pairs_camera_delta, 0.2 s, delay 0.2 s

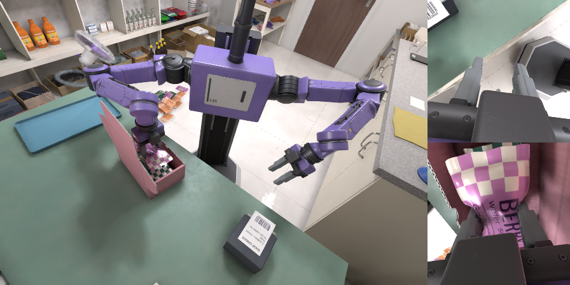R -230 29 738, -14 65 74, -72 45 -53, 51. L 217 113 703, -65 56 51, -16 -76 63, 44. Base. Camera 1502, 14 -65 -74

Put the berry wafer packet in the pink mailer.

R: position x=-9 y=+32 z=+32 rotation rx=-0.2 ry=+0.0 rz=+0.0 grip=-1 | L: position x=+0 y=+0 z=+0 | base forward=+0 left=+0 turn_left=+0.0
